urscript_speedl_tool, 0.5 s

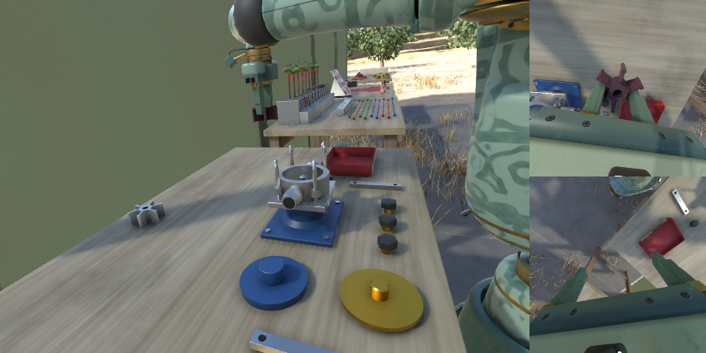R 456 -59 857, 0 100 0, -82 0 -58, 110. L -11 102 789, 0 100 0, 50 0 87, 40. Base. Camera 309, -4 36 93, 99 11 0

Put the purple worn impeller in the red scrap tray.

speedl(in_tool([0.000, 0.000, 0.000, 0.00, 0.00, 0.00]), a=5) # right
rq_move(0) # right
speedl(in_tool([0.000, 0.000, 0.000, 0.00, 0.00, 0.00]), a=5) # left
rq_move(253) # left
set_base([0.018, 0.035, -0.112])
